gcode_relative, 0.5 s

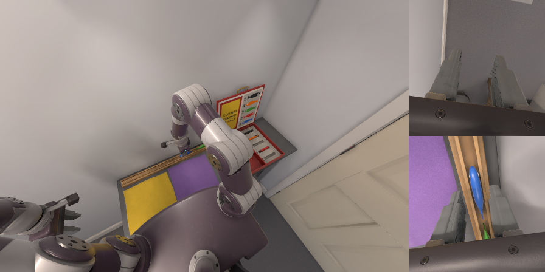R 435 -116 84, 13 0 -99, 99 0 13, 32. L 260 360 218, -1 -1 -100, -100 0 1, 38. Base. Camera 7 -34 797, 53 -28 -80, -47 -88 0

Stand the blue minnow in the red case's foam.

T1 G91 G1 X2.3 Y-16.6 Z-33.1 A0.0 B0.1 C-0.3 S20.1
